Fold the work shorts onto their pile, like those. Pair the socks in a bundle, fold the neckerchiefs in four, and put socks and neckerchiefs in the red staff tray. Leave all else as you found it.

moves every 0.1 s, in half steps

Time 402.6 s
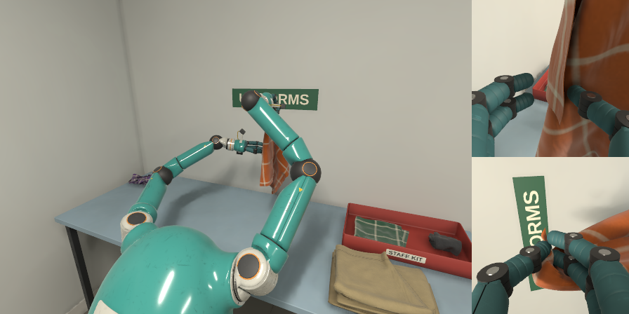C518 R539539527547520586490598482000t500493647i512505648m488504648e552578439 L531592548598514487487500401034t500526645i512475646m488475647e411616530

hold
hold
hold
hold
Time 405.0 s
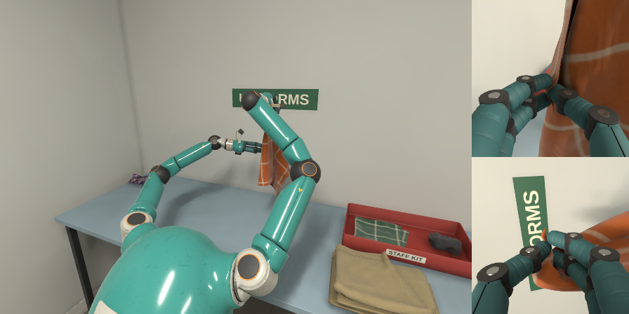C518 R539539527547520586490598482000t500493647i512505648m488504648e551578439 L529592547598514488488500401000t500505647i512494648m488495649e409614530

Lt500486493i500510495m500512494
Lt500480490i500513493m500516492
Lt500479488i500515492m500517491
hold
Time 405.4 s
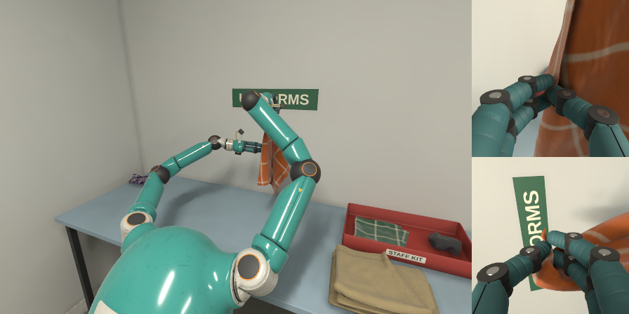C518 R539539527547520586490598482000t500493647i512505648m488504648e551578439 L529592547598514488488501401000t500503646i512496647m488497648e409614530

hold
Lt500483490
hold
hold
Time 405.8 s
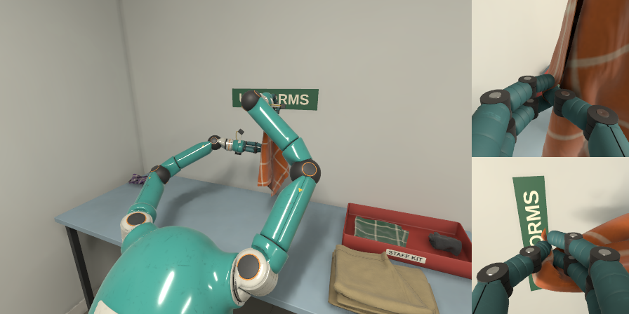C518 R539539527547520586490598482000t500493647i512505648m488504648e551578439 L529592547598514488488500401000t500501645i512496647m488498647e409614530

hold
hold
hold
hold
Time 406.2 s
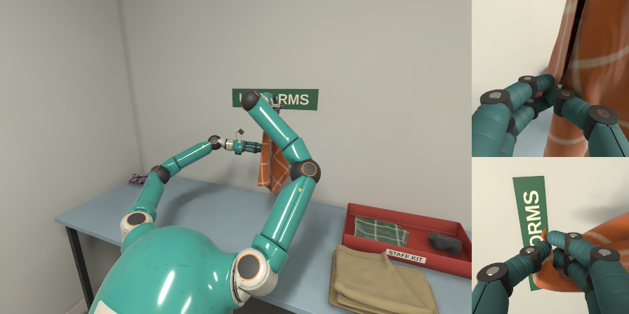C518 R539539527547520586490598482000t500493647i512505648m488504648e551578439 L529592547598514488488500401000t500501645i512496647m488498647e409614530

hold
hold
hold
hold
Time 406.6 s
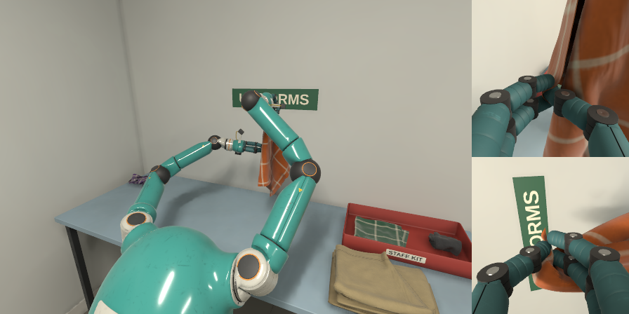C518 R539539527547520586490598482000t500493647i512505648m488504648e551578439 L529591547598514488488500401000t500501645i512496647m488498647e409614530

hold
hold
hold
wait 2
L499500502
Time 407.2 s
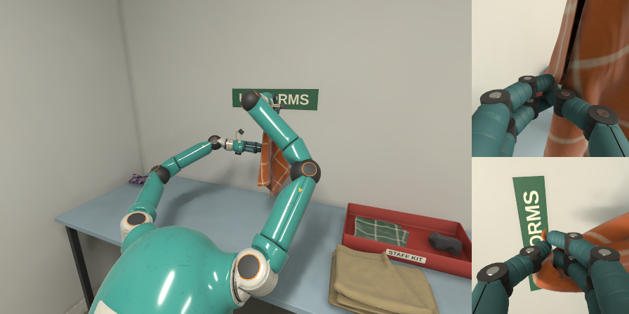C518 R539539527547520586490598482000t500493647i512505648m488504648e551578439 L529591547598514488488500401000t500501645i512496647m488498647e409614530

R500504500497500501500 L492496503506496502500
R503508499497500503500 L483494506510492508500
R503510499494498504500 L472490511515488512500
R505514498492498503500 L464490514519486516500
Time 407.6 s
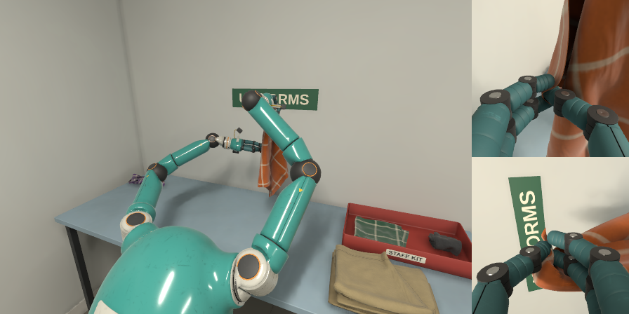C518 R539540526546524586489597479000t500493647i512505648m488504648e552578439 L526590549598520495493507400000t500501645i512496647m488498647e405610528

R505518498491498505500 L463488513521484519500
R505518498491498505500 L465488512522482520500
R505518498491498505500 L467486508522482520500
R504520500491498505500 L467486508521482519500
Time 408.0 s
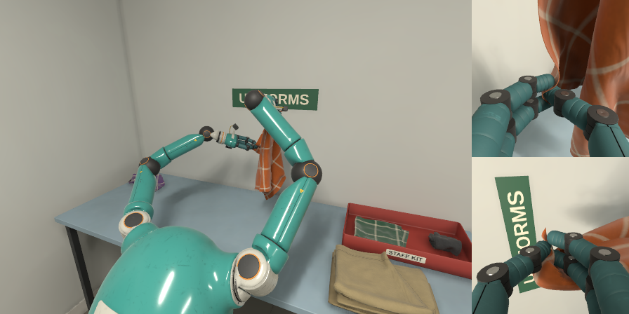C518 R540544526544531585486595473000t500493647i512505648m488504648e553579439 L518588552594533511504522403000t500501645i512496647m488498647e399601525

R504520500490500505500 L469488507521484519500
R504522500490500505500 L472488506522484520500
R503520499491498505500 L473486504522488521500
R503522497491498505500 L473484504521492523500
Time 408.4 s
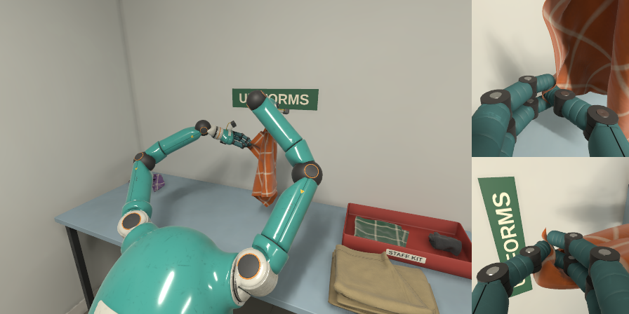C518 R541549526542538582483593466000t500493647i512505648m488504648e553580440 L511585554586543527510539408000t500501645i512496647m488498647e396594521

R503522497490500505500 L475486503520494525500
R503522499490500505500 L476484501519494527500
R501524498491500505500 L477486499519496527500
R501524496491500505500 L475484497519496527500i500513493e514480491
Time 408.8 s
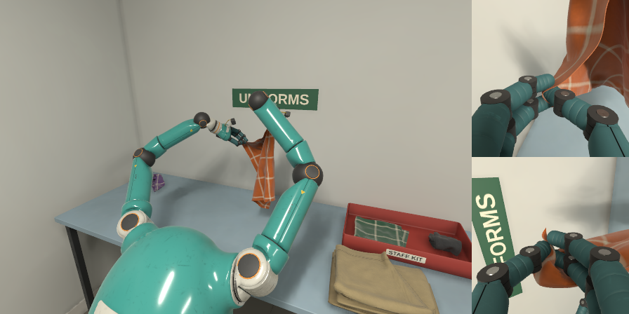C518 R542554525540545580479589460000t500493647i512505648m488504648e554581440 L505582554576553538504553415000t500501645i512496647m488498647e398588518

R503526497490500505500 L475484497519496527500e519486495
R501526496490500505500 L478486496519496527500e521488495
R501526496490500505500 L479486494519496527500e522488494
R501526496491500505500 L478484491519496527500e522488494
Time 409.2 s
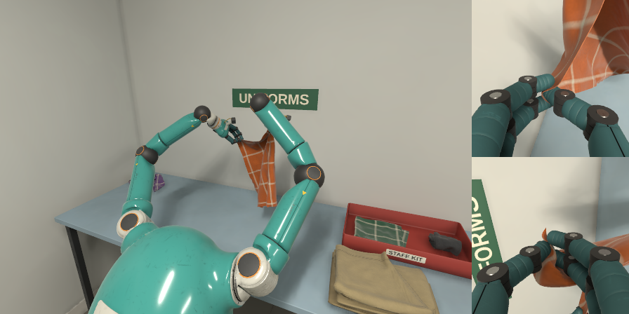C518 R542560524539552576476585453000t500493647i512505648m488504648e555582440 L500579553563561548495565424000t500501645i512496647m488498647e402586517

R501528496491500505500 L478484491519496527500e522490494
R501528496490500505500 L478484489519496527500e524490494
R500528496490500505500 L479484487519496527500e524490492
R500528496491500505500 L482486486519496527500e523488492
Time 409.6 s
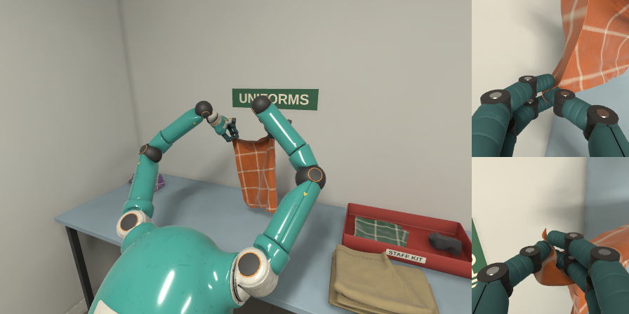C518 R542566523537559572473581448000t500493647i512505648m488504648e556584441 L495576551549565559483573434000t500501645i512496647m488498647e407583515

R501528496491500505500 L484486487516496524500e519486490
R501524496492500503500 L487488489515496521500
R501518498495500502500 L490492492511496515500
R499512497497500503500 L495494491509498510500
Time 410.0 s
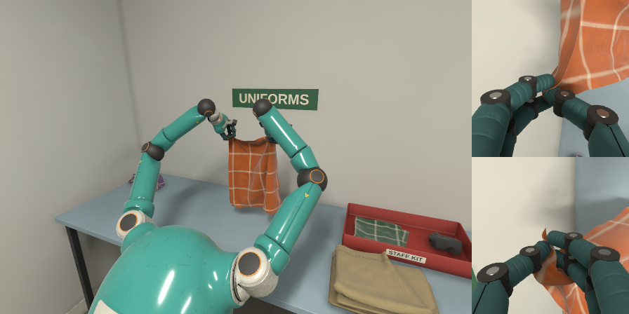C518 R542572523535563569471577443000t500493647i512505648m488504648e558586441 L491573549537564567473576441000t500500644i512496647m488498647e410580513

R498506499497500501500 L497498497504500506500
hold
hold
hold
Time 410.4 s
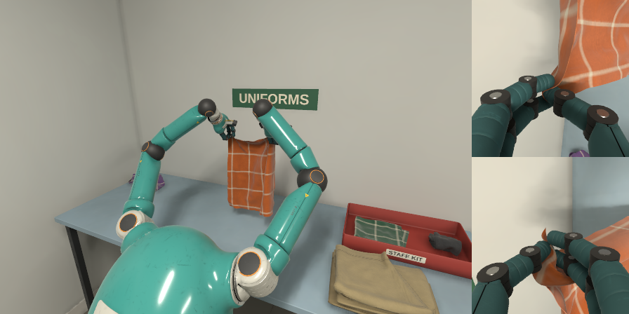C518 R542573522535564568471577443000t500493647i512505648m488504648e558586442 L491573549535564568471577443000t500500644i512496647m488498647e411580513

hold
hold
hold
hold
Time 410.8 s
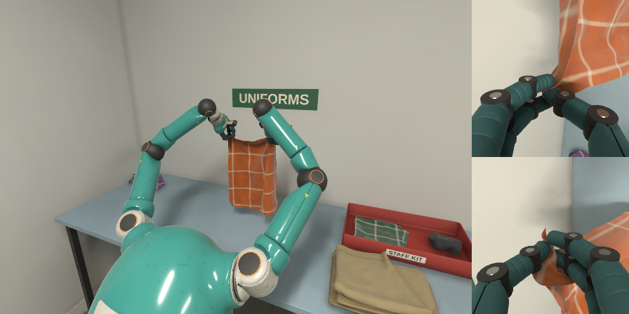C518 R542572522535564568471577443000t500493647i512505648m488504648e558586442 L491573549535564568471577443000t500500645i512496647m488498647e411580513

hold
hold
hold
hold
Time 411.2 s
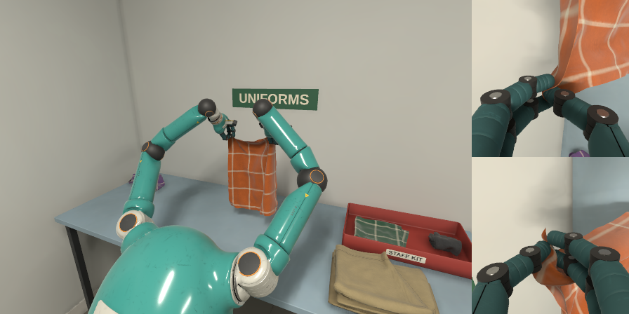C518 R542572522535564568471577443000t500493647i512505648m488504648e558586442 L491573549535564568471577443000t500500644i512496647m488498647e411580513

hold
hold
hold
hold
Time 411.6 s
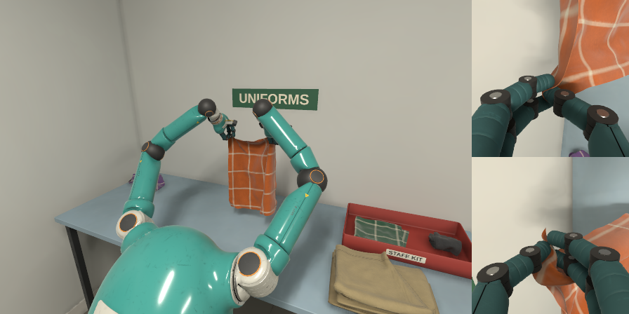C518 R542572522535564568471577443000t500493647i512505648m488504648e558586442 L491573549535564568471577443000t500500644i512496647m488498647e411580513

hold
hold
hold
hold
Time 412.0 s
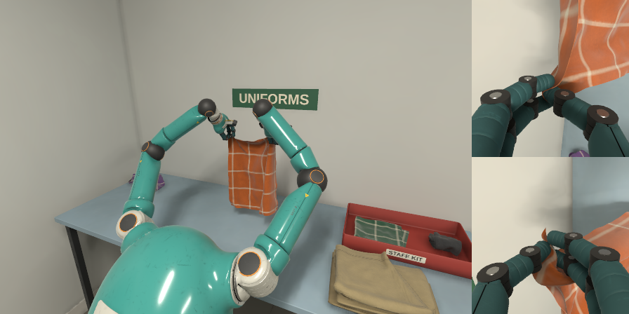C518 R542572522535564568471577443000t500493647i512505648m488504648e558586442 L491573549535564568471577443000t500500644i512496647m488498647e411580513

hold
hold
hold
hold
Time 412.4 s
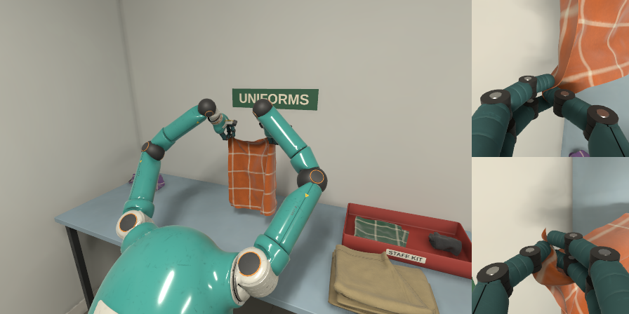C518 R542572522535564568471577443000t500493647i512505648m488504648e558586442 L491573549535564568471577443000t500500644i512496647m488498647e411580513

hold
hold
hold
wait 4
R503500499 L498500499
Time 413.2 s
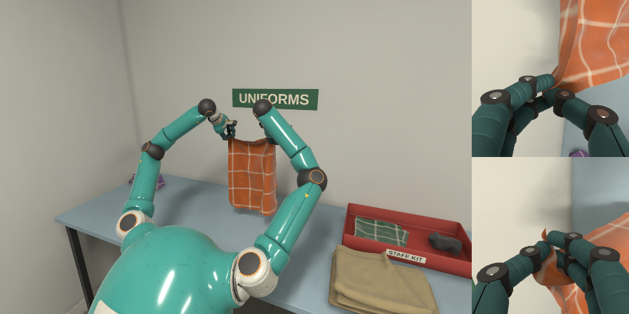C518 R542572522535564568471577443000t500493647i512505648m488504648e558586442 L491573549535564568471577443000t500500644i512496647m488498647e411580513

R505500498 L496500500
R506500496 L494498504
R508500497 L491500505
R510500495 L490500505
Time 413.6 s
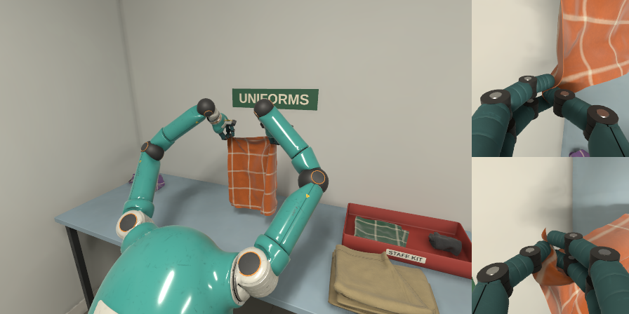C518 R543572522535564568471577443000t500493647i512505648m488504648e559586441 L490573549535564568471577443000t500500645i512496647m488498647e410580513

R510500495 L490500505
R510500495 L491500505
R510500495 L491500505
R511500494 L490500505
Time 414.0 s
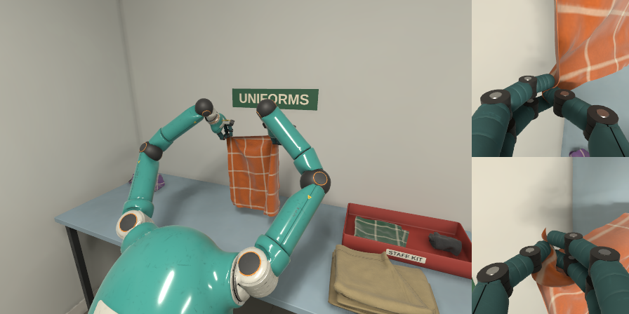C518 R546573521535564568471577443000t500493647i512505648m488504648e560587440 L488573550535564568471577443000t500500645i512496647m488498647e408581513

R511500494 L490500505
R510500495 L490498505
R509500495 L490498505
R511500494 L489500506
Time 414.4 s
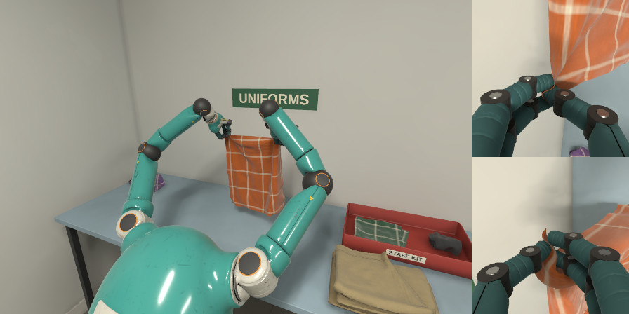C518 R548573520535564568471577443000t500493647i512505648m488504648e562588439 L485572551535564568471577443000t500500645i512496647m488498647e406581514

R510500495 L490500505
R510500495 L491500505
R509500495 L491500505
R509500495 L490500505501500503500
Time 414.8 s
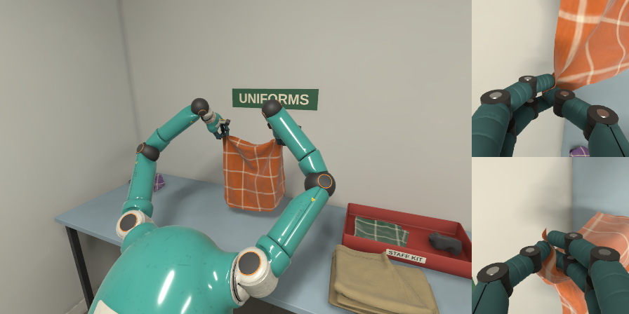C518 R550573518535564568471577443000t500493647i512505648m488504648e563588437 L483572552535564568471577443000t500500645i512496647m488498647e404582514

R510500495 L490500505
R510500495 L490500505
R510500495 L490500505
R510500495 L491500505
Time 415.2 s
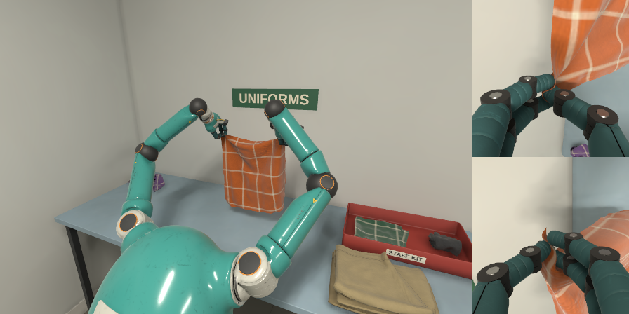C518 R552573518535564568471577443000t500493647i512505648m488504648e564589436 L481572553535564568470577443000t500500645i512496647m488498647e403582514

R509500495 L494500504
L495500502
R503500499
hold
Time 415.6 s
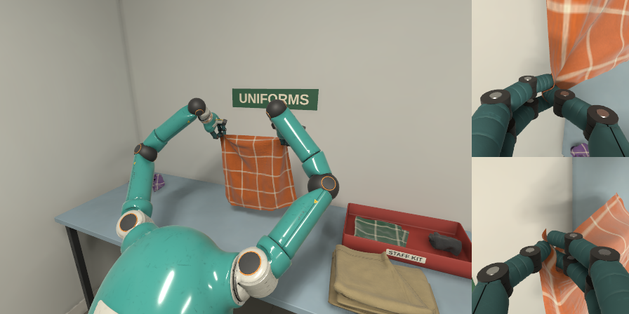C518 R553573517535564568471577443000t500493647i512505648m488504648e565589436 L480572554535564568471577443000t500500645i512496647m488498647e402582514

hold
hold
hold
hold
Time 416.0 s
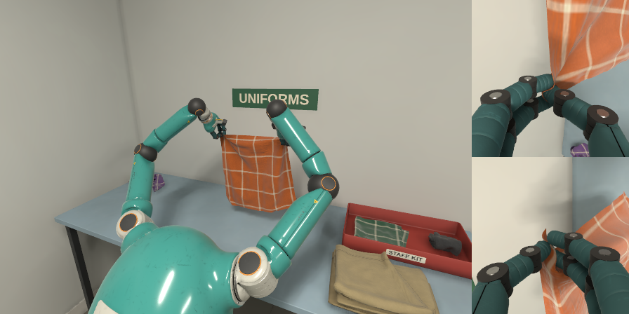C518 R554573517535564568471577443000t500493647i512505648m488504648e565589436 L480572554535564568471577443000t500500645i512496647m488498647e402582514

hold
hold
hold
hold
